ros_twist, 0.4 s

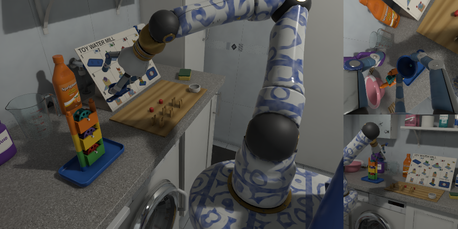R 521 -58 251, 70 -5 -71, -71 6 -71, 66, tips 0 -50 147, 33 15 149, -34 15 149. Base. Camera 74 485 559, 37 -76 -54, -91 -42 -2

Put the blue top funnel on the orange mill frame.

twist: {linear: {x: -0.007, y: 0.207, z: 0.074}, angular: {x: 0.01, y: -0.01, z: -0.01}}
gripper: {position: 0.051}
thumb: {thumb_x: 0.000, thumb_y: 0.000, thumb_z: 0.000}
index: {index_x: 0.000, index_y: 0.000, index_z: 0.000}
middle: {middle_x: 0.000, middle_y: 0.000, middle_z: 0.000}
cmd_vel: {linear: {x: 0.000, y: 0.000}, angular: {z: 0.000}}
